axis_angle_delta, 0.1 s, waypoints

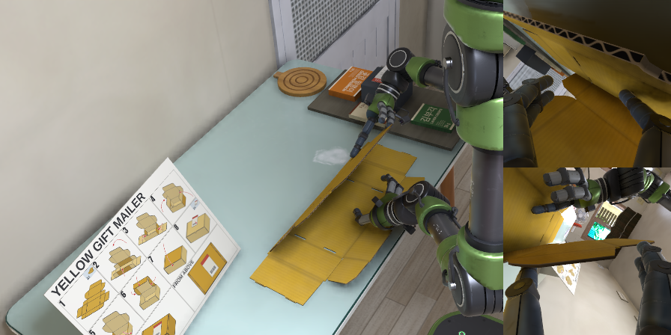R 442 -146 161, -21 97 -9, -57 -4 82, 126, tips 0 -80 144, 12 74 147, -12 74 147. L 396 -61 43, 63 -64 -44, 42 76 -50, 90, tips 0 54 146, 12 -53 147, -12 -53 147. Base. Camera -85 919 1114, 50 -57 -65, -82 -56 -14

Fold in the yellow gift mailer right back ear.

right position: -2.2 0.1 -1.7; rotation: -0.03 0.88 -0.48 0.4; thumb: 0.0 0.6 0.2; index: 0.0 0.0 0.0; middle: 0.0 0.0 0.0
left position: 0.0 0.2 -1.5; rotation: -0.40 0.92 0.04 3.4; gripper: 11.0; thumb: 0.0 2.1 -0.4; index: 0.0 -0.1 -0.1; middle: 0.0 -0.1 -0.1
base: 0.0 0.0 0.0
